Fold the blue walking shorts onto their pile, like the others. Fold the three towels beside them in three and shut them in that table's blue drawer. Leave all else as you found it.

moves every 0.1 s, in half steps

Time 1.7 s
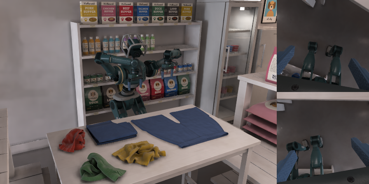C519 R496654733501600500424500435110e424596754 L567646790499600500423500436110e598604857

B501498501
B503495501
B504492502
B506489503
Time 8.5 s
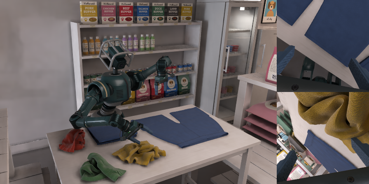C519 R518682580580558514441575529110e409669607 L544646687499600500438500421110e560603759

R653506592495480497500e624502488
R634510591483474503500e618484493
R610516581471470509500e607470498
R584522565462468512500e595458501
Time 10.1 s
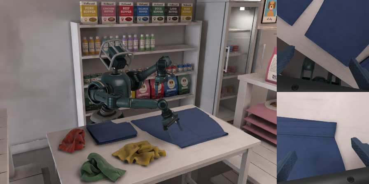C519 R564685596543588479435514425110e465636613 L544646687499600500438500421110e560604759

R501480478478494507500e512474511
R498484482484494506500e504478508
R499488487489496505500
R500494493
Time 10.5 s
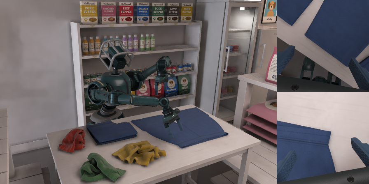C519 R564682593540587470438501422110e467632615 L544646687499600500438500421110e560604759

hold
R500500500500500500500
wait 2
L488504496500502500500
R500502500500500500495 L476508493500504500495
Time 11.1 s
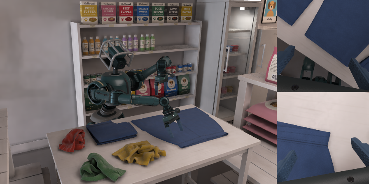C519 R564681592539587469438500422110e467632615 L543647687499600500438499422110e560604759

L459514485500508500500
R501502498500500500494 L448518483500510500493
R503502500 L438526480500512500500
R503504500500500500496 L432532478500512500495
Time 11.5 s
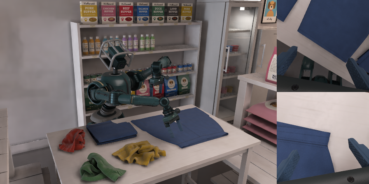C519 R564682592539587469438500422099e467632615 L533651684500600500433500426100e558603754

R504506498 L432536478500514500500e486496461
R505508496500500500495 L436538479500514500495e486498461
R506510499 L440542481500514500500e486502461
R506510499498500499495 L442544481499514502495
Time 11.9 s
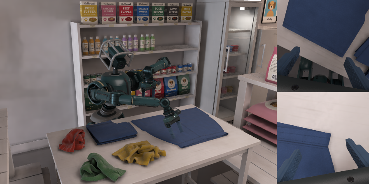C519 R565683592539587469438500422090e468633616 L519659680500600500426500433090e555603745

R507510497 L447546482499514502500
R507510497500500500495 L450548484500514500495
R507512497 L453550486500512500500
R507514497500500500493 L458550487498512499493
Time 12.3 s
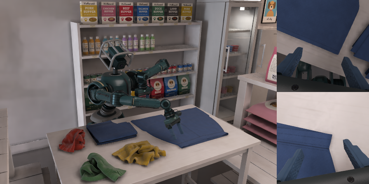C519 R566686591539587469438500422080e470634617 L508669677500600500420500440080e553606736

R507514497 L462552488500514500500
R508514496500500500487 L464554489500514500487e487514464
R510518497 L467560491499512502500
R511522498500500500486 L471562492499512502486
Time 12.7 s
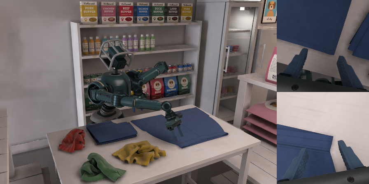C519 R568689591539587469438500422060e472636618 L501680675500600500414500448060e550609728

R512522497 L477562494500510500500
R511520495500500500495 L480556493500510500495
R507516497 L486544495500508500500
R504512498 L492528497
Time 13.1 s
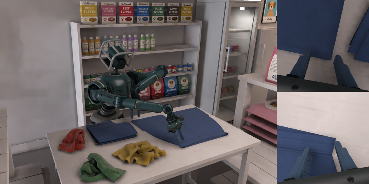C519 R570693590539587469438500422047e474639619 L496692673500600500411500455046e549615722

L497514498498502499500
hold
hold
L502500501
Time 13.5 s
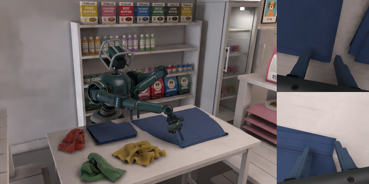C519 R570694590539587469438500422047e475640619 L496694673500600500411500455046e548616721

R502500501
R503504500 L502504501
R506508499 L500510503
R506512499 L500516503
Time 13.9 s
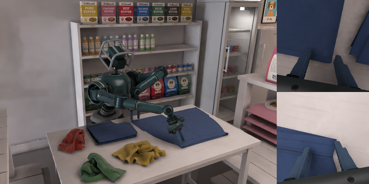C519 R571695590539587469438500422047e475640620 L496695673500600500411500455046e549616721

R507516500 L500518503
R508518499 L500520503e500504497
R510516497 L502520504e500502497
R508512499 L502516504e500504497
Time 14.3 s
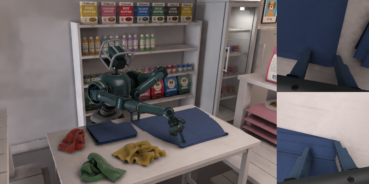C519 R573698589539587469438500422047e477643622 L497699674500600500411500455046e549617721

R504510501 L500514503e501506498
Le501504498
R501504498
R501504498
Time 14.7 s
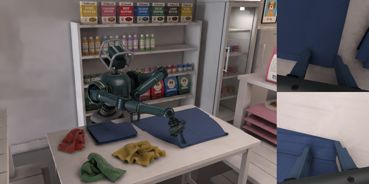C519 R573699589539587469438500422047e478643622 L497701674500600500411500455047e549618720

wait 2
R500504500 L500502500
R500504500499500502495 L501502498500500500495
hold
R502506501 L502502501
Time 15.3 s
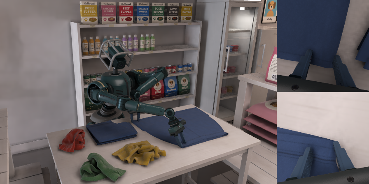C519 R573699589539587469438500421042e479643622 L497701674501600500411500455042e549618720

hold
hold
R500506500500500500495 L500502500502500501496
hold
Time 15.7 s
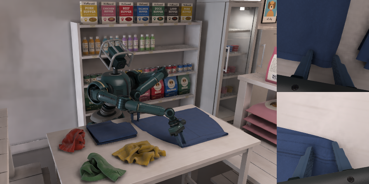C519 R573699590540586469438500421037e479643622 L497701674500600500411500455038e549618720

L500502500499500502497
hold
hold
hold
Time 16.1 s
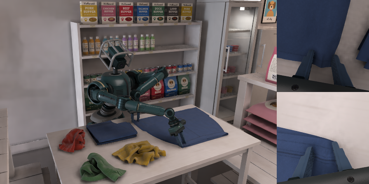C519 R573699590540586469438500421037e478643622 L497701674500600499411500455035e549618721

R500504497499502502495 L501502498502500501497
R501504498 L503502500
hold
hold
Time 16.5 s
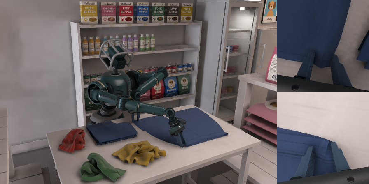C519 R573699590539587469437500422033e479643623 L497701675500600500410500455032e549619721

R498506499500500500495 L500502500500500500496
hold
R500506497 L500502500500500500497
hold
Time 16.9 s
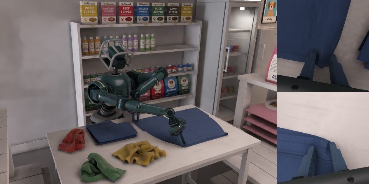C519 R574699590540586469438500422028e479643623 L497701675500600500410500455026e549618721

hold
R498506499499500502495 L500502500500500500497
R500504500
L502502501
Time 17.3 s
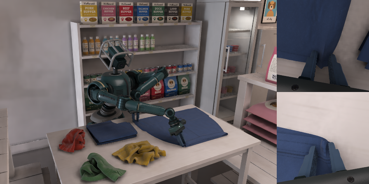C519 R574699590539586468438500422023e479643623 L497701675501600500410500455023e549618721

hold
hold
R500506500500500500495 L500502500500500500496
hold
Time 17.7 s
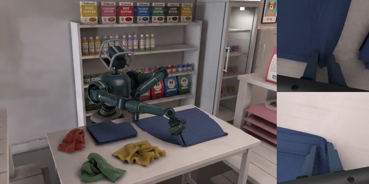C519 R574699590540586468438500422019e479643623 L498701675501600500410501456019e549618721

L500502500
hold
R500506500500500503495 L502502501500500503495
hold
hold
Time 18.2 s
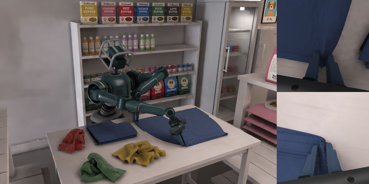C519 R574699590539587469438500422015e479643623 L498701675500600500410500456015e550619721

L501502498500500500497
hold
hold
R500506500500500500495 L500502500500500500497
